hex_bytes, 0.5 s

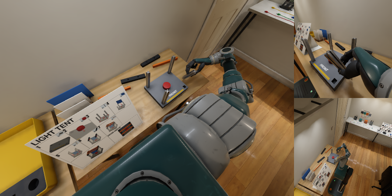R 292 527 449, -50 72 -47, -83 -25 50, 15, tips 15 31 124, 24 60 125, 7 61 125, -10 43 56, -22 42 51. Base. Head -35 63. Camera 662, 0 90 44, 100 0 0

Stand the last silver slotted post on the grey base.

9E47FD75B6C3AD2B55FFD800800800800800800800800800800800800800800800800800800800800
